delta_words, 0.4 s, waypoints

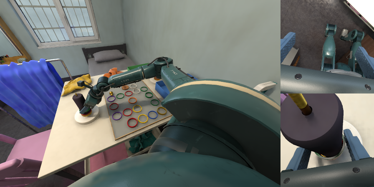R -326 416 360, -70 71 -11, -17 -1 99, 59. L -391 145 -48, 0 100 0, 65 0 76, 110. Base. Head -50 41. Camera 488, 0 65 76, 100 0 0

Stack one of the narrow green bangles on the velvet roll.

R down 15 near 1 tipaway 0 close 9 L right 0 B500500500 E500500
